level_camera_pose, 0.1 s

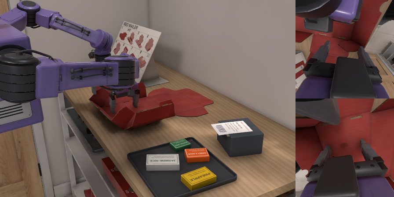R -121 578 1293, -12 97 23, 88 0 48, 94. L -201 508 1334, -1 100 -1, -88 -1 -48, 91. Base. Camera 596, -1 39 92, 100 3 0
R470645573488597523588500548094 L450627584499600499412499452091 B500500500

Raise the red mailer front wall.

R470648574487597523588501548094 L455628587500600500412500452080
